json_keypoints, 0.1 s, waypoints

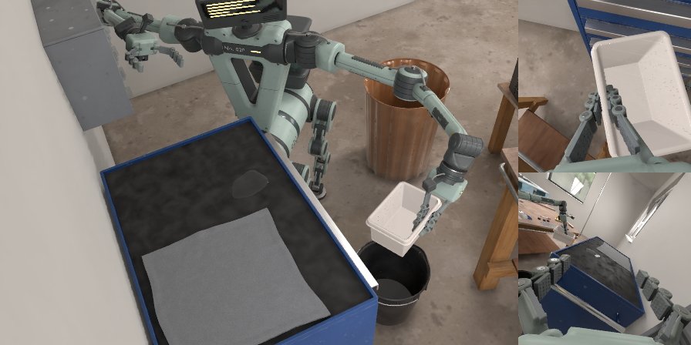R 407 -117 1123, 57 82 -7, 79 -52 33, 116. L 571 660 861, 41 -24 -88, -36 -93 9, 7. Camera 1424 666 1947, -61 -32 -72, -36 93 -11
{"right": {"points": [338.8, -215.2, 1131.8, 354.1, -81.7, 1100.7, 460.9, -152.7, 1145.9]}, "left": {"points": [522.3, 689.2, 966.9, 566.2, 647.3, 862.5, 575.9, 672.8, 860.0]}}

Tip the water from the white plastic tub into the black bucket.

{"right": {"points": [339.1, -215.5, 1132.1, 354.3, -82.0, 1101.0, 461.2, -152.9, 1146.0]}, "left": {"points": [536.3, 678.3, 999.8, 580.3, 637.9, 895.3, 588.0, 656.3, 893.3]}}
